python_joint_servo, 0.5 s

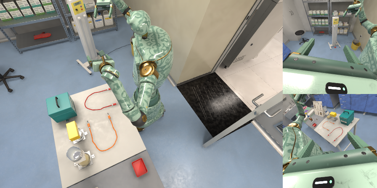R joints 69 75 -11 115 -72 97 -38, 355 -257 517, 23 86 -45, 92 -34 -18, 110. L joints 66 71 -8 124 -73 73 -43, 372 205 539, 36 -90 -25, -92 -30 -24, 96. Torso joints 325. Base. Camera 232 876 1162, -10 -53 -84, -99 13 4
right.servo_j([1.202, 1.315, -0.194, 2.007, -1.256, 1.692, -0.670])
right.gripper.move(0.110)
left.servo_j([1.145, 1.237, -0.145, 2.172, -1.278, 1.277, -0.756])
left.gripper.move(0.096)
torso.move(0.325)
base.move(0.000, 0.000, 0.000)

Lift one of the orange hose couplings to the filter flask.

right.servo_j([1.197, 1.316, -0.194, 2.008, -1.255, 1.690, -0.671])
left.servo_j([0.429, 1.164, 0.273, 2.059, -1.230, 1.333, -1.191])
left.gripper.move(0.088)
torso.move(0.326)
